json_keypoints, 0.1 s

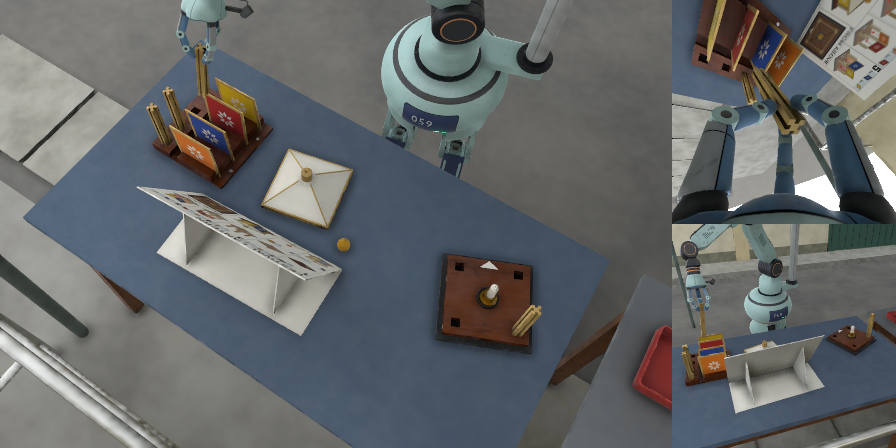R 248 -519 339, 41 -10 -91, 89 -17 42, 19, tips 0 -18 146, 19 6 149, -12 9 147. Base. Camera 1073 67 1404, -43 -14 -89, -31 95 0
{"arm": {"points": [198.9, -507.0, 447.5, 231.0, -515.5, 330.5, 266.0, -522.2, 347.2], "thumb": [0.0, -18.4, 146.0], "index": [19.0, 6.1, 149.3], "middle": [-11.8, 8.9, 147.0]}, "base": [0.0, 0.0, 0.000]}

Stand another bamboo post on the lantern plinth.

{"arm": {"points": [223.4, -452.3, 439.4, 262.5, -459.8, 325.6, 284.7, -463.4, 336.2], "thumb": [0.0, -14.3, 144.4], "index": [6.5, 3.1, 144.5], "middle": [2.1, 2.9, 140.0]}, "base": [-0.1, -0.2, 0.000]}
